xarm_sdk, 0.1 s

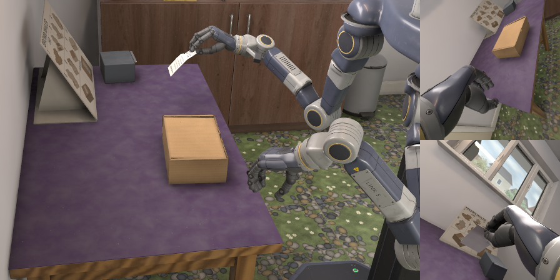R 513 -480 193, 88 6 -47, 47 3 88, 0, tips 16 42 123, 21 52 125, 5 52 125, -12 45 120, -27 50 110. L 427 234 156, 13 -9 -99, -70 70 -16, 29, tips 15 -25 124, 21 -68 125, 4 -69 125, -12 -68 122, -27 -71 109. Base. Camera 752 1214 876, -16 -85 -51, -99 14 7
right.set_servo_cartesian([512.7, -480.0, 193.4, 118.0, 0.0, 93.9])
right.set_gripper_position(0)
right.move_thumb(15.6, 42.4, 123.0)
right.move_index(21.4, 52.1, 124.9)
right.move_middle(4.9, 51.9, 124.7)
right.move_ring(-11.6, 45.2, 120.0)
right.move_little(-27.3, 50.3, 109.5)
left.set_servo_cartesian([427.0, 234.0, 156.2, -171.0, 1.4, -134.7])
left.set_gripper_position(255)
left.move_thumb(15.4, -24.5, 124.4)
left.move_index(20.6, -68.2, 125.4)
left.move_middle(4.4, -68.6, 125.2)
left.move_ring(-12.3, -68.0, 122.0)
left.move_little(-27.1, -71.0, 109.3)
base.move(0.0, 0.0, 0.0)

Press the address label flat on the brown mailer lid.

right.set_servo_cartesian([518.6, -426.0, 195.4, 120.6, 0.0, 93.9])
right.set_gripper_position(5)
right.move_thumb(20.5, 65.9, 111.5)
right.move_index(20.1, 37.8, 117.8)
right.move_middle(5.0, 42.6, 119.7)
right.move_ring(-11.6, 45.1, 120.0)
right.move_little(-27.3, 50.2, 109.5)
left.set_servo_cartesian([456.1, 189.3, 156.4, -172.5, 2.0, -140.7])
left.set_gripper_position(194)
left.move_thumb(15.9, -31.6, 122.9)
left.move_index(20.6, -63.5, 124.4)
left.move_middle(4.3, -66.9, 125.0)
left.move_ring(-12.3, -66.4, 122.0)
left.move_little(-27.1, -69.7, 109.3)
base.move(0.2, 0.0, 0.0)
